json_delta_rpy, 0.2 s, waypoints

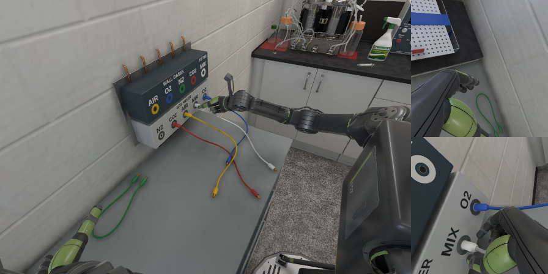R 679 -325 157, 88 31 -36, 17 -91 -37, 18, tips 16 24 124, 15 71 125, 6 43 72, -10 40 65, -22 39 60. L 532 360 342, 69 -62 -37, -37 -74 56, 96, tips 15 12 123, 21 -106 124, 4 -106 125, -13 -107 122, -28 -104 102. Base. Camera 252 381 694, 38 -64 -66, -88 -48 -4

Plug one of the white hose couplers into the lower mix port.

{"right": {"position": {"x": 0.1, "y": 0.3, "z": -0.1}, "grip": 0.17, "thumb": {"thumb_x": -0.2, "thumb_y": 1.2, "thumb_z": -0.4}, "index": {"index_x": 0.1, "index_y": -2.0, "index_z": -0.3}, "middle": {"middle_x": 0.0, "middle_y": 0.0, "middle_z": 2.0}, "ring": {"ring_x": 0.0, "ring_y": 0.0, "ring_z": 1.1}, "little": {"little_x": 0.3, "little_y": 0.0, "little_z": 0.9}}, "left": {"position": {"x": 0.0, "y": -0.1, "z": 0.1}, "index": {"index_x": 0.0, "index_y": 0.1, "index_z": 0.0}, "middle": {"middle_x": 0.0, "middle_y": 0.1, "middle_z": 0.0}}, "base": {"forward": 0.2, "left": 0.0, "turn_left": 0.0}}
